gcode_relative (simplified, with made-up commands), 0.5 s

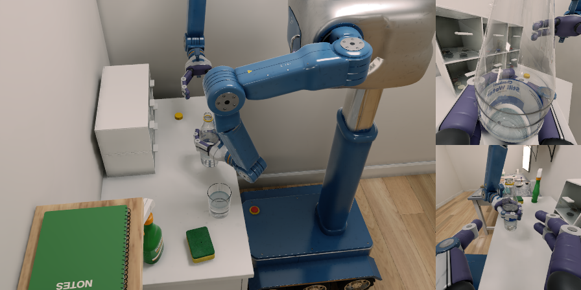R 449 -65 193, -6 97 -22, 100 6 0, 90, tips 0 -54 146, 12 53 146, -12 53 147. L 478 64 117, 65 -76 -6, -76 -65 3, 0, tips 0 6 142, 12 2 142, -12 2 142. Camera 517 1109 1124, -7 -70 -71, -99 10 0

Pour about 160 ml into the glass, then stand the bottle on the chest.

T1 G91 G1 X0.0 Y0.0 Z0.0 A0.0 B0.0 C0.0 S90.5
T2 G91 G1 X0.5 Y0.2 Z-17.1 A0.0 B-0.4 C0.2 S0.0
